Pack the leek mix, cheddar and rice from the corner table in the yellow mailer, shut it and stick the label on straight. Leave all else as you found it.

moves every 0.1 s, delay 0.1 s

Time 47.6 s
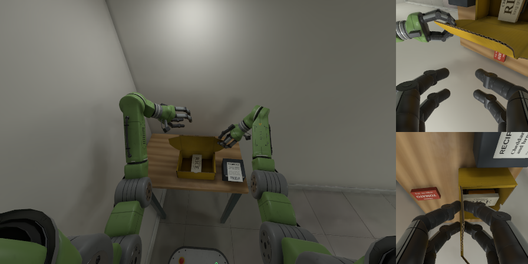C544 R533641375441581503494499400000t518494646i518506646m482505646r482492645e558610299 L482604382567563539427566520038t519527647i518473647m482474647r482527647e445611296

L483516516518535518500
L481521506517536516500
L479524496517536513500
L479525489516537511500
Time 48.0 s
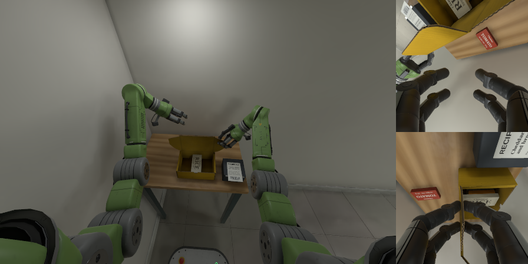C544 R533641374441581503494499400000t518494646i518506646m482505646r482492645e558610298 L476609389566572523435538566038t519527647i518473647m482474647r482527647e442602308

L479525485515537510500
L478526484514535508500
L480525484511530505500
L484520487507522503500
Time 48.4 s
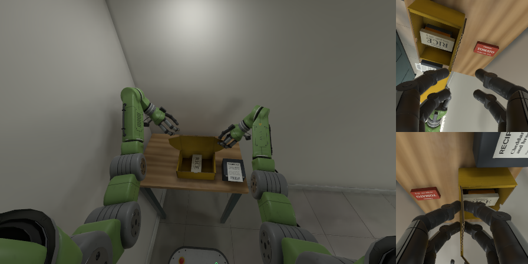C544 R533641374441581503494499400000t518494646i518506646m482505646r482492645e558610299 L465623383561579502485508599038t519527647i518473647m482474647r482527647e439601310

L489513491504513502500
Re500500502 L496505495502505501500e499492498
L500500497
hold
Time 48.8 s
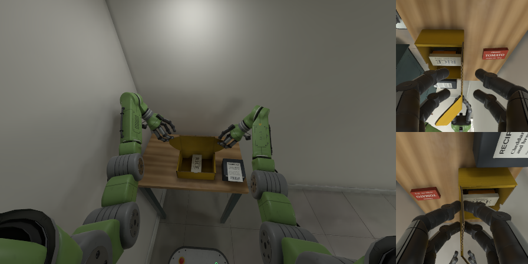C544 R533642374441581502494499400000t518494646i518506646m482505646r482492645e558611298 L461630379559581495508501600038t519527647i518473647m482474647r482527647e438600309

hold
L501504498500499500500t500494500i500506500m500505500r500495500
L502510497501498500500
L503513497t500494500i500506500m500505500r500495500
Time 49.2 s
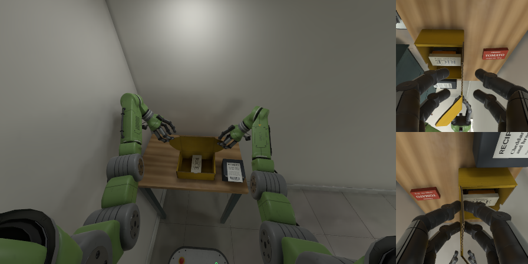C544 R533642375441581502494499400000t518494646i518506646m482505646r482492645e558611299 L461631379559581495507501600036t519526647i518474647m482474647r482526647e438601309

L502513497t500494500i500506500m500505500r500495500
L502512498t500494500i500506500m500505500r500495500
Rt500523487i500468478m500465475r500528484 L502512498t500494500i500506500m500505500r500495500
L502512498t500494500i500506500m500505500r500495500
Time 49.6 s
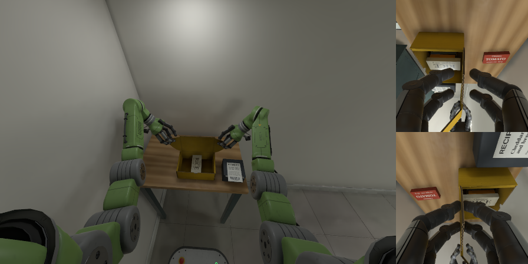C544 R533642375441581503494499400000t518494646i518506646m482504646r482492645e558611299 L462637379559581496506500600020t519517647i518481647m482481647r482520647e438606307

L502511498t500494500i500506500m500505500r500495500
Lt500494500i500506500m500505500r500495500
L500501498t500494500i500506500m500506500r500495500
Lt500494500i500506500m500506500r500495500
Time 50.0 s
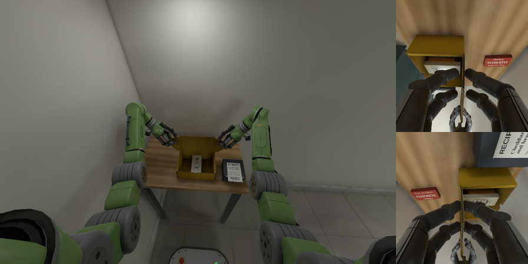C544 R533642375441581503494499400000t519494646i518506646m482504646r482492645e558611299 L463642379559581496506500600006t519510647i518488647m482487647r482514647e439609307

Lt500500499i500506500m500506500r500495500
Li500502499m500506500r500495500
Lt500501499r500495500
Lt500493497i500508496m500505497r500494497
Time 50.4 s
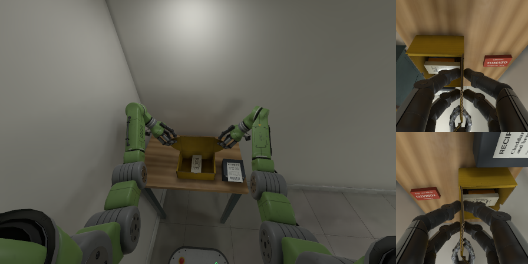C544 R533642375441581503494499400000t519494646i518506646m482504646r482492645e558611299 L462642379559581497506500600001t519509647i518492648m482493647r482509647e439609307

Lt500488496i500514494m500510494r500488494
Lt500485494i500519491m500516491r500483491
hold
Lt500488494
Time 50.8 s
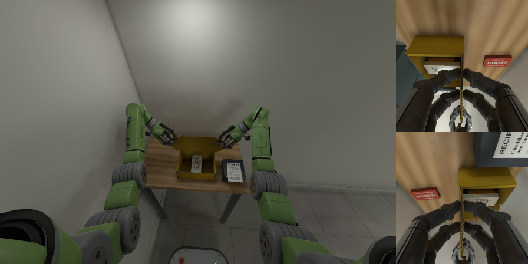C544 R533642374441581503494499400000t519494646i518506646m482504646r482492645e558611299 L462642379559581497506500600000t519506646i518493647m482493646r482508646e439609307

Lt500488495r500485492
R500499498500501500500t500521488i500471481m500467478r500526486 L500498498500499500500
R501499496500506500500t500518490i500474484m500471481r500522489 L500498496500494500500
R501498493501512500500t500516492i500477487m500474484r500519491 L501498493501488500500
R500498490501518500500t500515493i500479488m500476485r500517492 L501499490501482500500
